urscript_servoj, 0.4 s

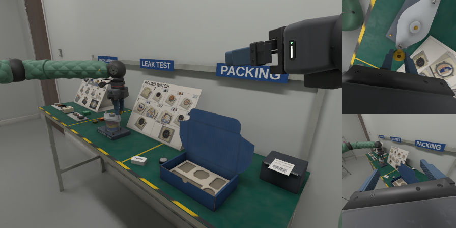R joints 28 35 34 125 -79 89 -22, 581 -453 436, 58 81 -11, 81 -56 15, 110. L joints 88 53 -87 106 -91 92 165, 763 276 140, 0 1 -100, 93 38 0, 29. Torso joints 601. Base. Camera 255 -556 438, 69 65 -31, 69 -73 1
servoj([0.4966, 0.6126, 0.5935, 2.1824, -1.3749, 1.5606, -0.3861]) # right
rq_move(0) # right
servoj([1.5397, 0.9240, -1.5238, 1.8518, -1.5915, 1.5997, 2.8828]) # left
rq_move(188) # left
set_torso([0.601])
set_base([0.000, 0.000, 0.0000])

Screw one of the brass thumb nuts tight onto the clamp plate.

servoj([1.5340, 0.9403, -1.5241, 1.8575, -1.5957, 1.5957, 2.8725]) # left
rq_move(213) # left
